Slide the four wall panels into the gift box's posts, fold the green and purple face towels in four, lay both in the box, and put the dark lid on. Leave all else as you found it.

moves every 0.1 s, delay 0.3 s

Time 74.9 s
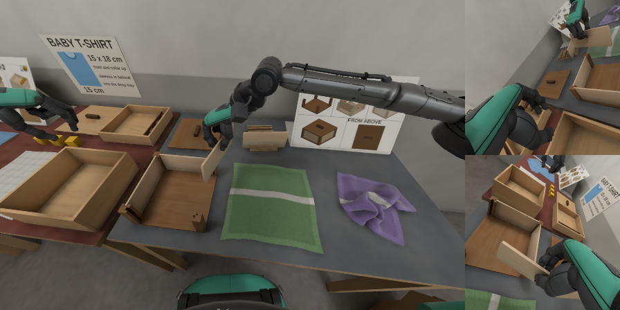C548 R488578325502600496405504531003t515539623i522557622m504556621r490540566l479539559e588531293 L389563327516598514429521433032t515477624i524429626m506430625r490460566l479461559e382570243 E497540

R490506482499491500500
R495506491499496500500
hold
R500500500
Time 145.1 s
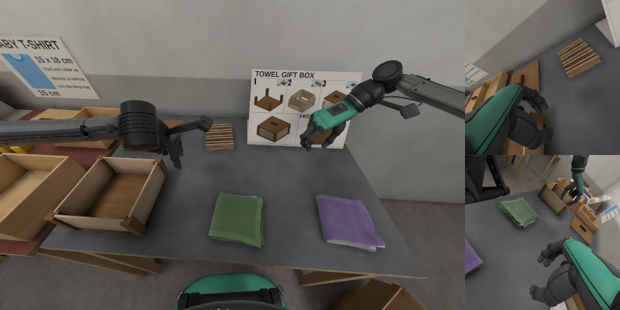C548 R566586337500600500401500486043t515518624i524576625m506576625r490540566l478539560e616537267 L458586324500600500528500404032t515476624i524430626m507430625r490459566l479461560e386528269 E497540

R512501507500511511500 L514500489500517500500
R513502507500513512500 L516499487500519500500
R512502507501513513500 L516499486500520499500
R513501508501513513500 L516500486500521499500
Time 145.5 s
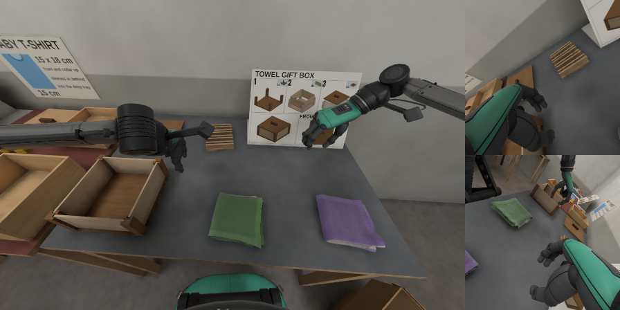C548 R569587340489599501401489497043t515518624i524576625m506576625r490540566l478539560e617538264 L462586321500600500511500401043t515482624i524424625m507424625r490459566l479461560e385528268 E497540

R512501507501512512500 L516500487500521500500
R510501506500510510500 L516500487500520500500e498497497
R507501504500507507500 L516501487500520499500
R504500502500504503500 L515502487500520499500
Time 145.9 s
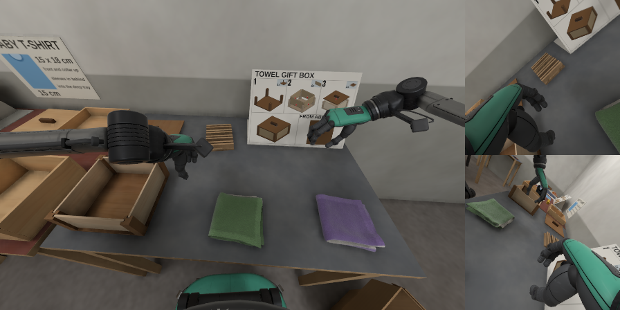C548 R573587343472596505405472514043t515518624i524576625m506576625r490540566l478539560e619540259 L469586316500600500482500402043t515482624i524424626m507424625r490459566l479461560e383529266 E497540

L514503487499520500500
R499500500 L514503488499520500500
L514504489500521499500
L514506489500521499500
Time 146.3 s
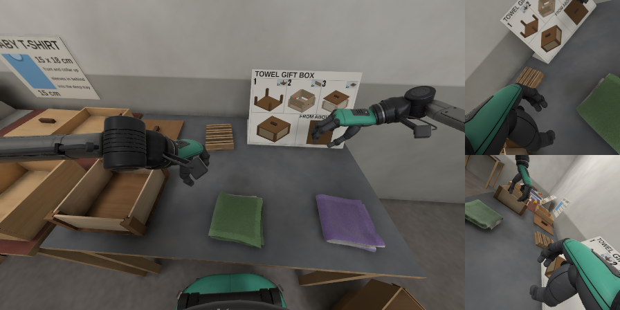C548 R575587344467594507408466520043t515518624i524576625m506576625r490540566l478539560e620540258 L475587310500600500456500410043t515482624i524424626m507424625r490459566l479461560e382529265 E497540

L513507489500520500500
L512508489500520500500e502499503
L511508490500520499500
L511508491500520499500
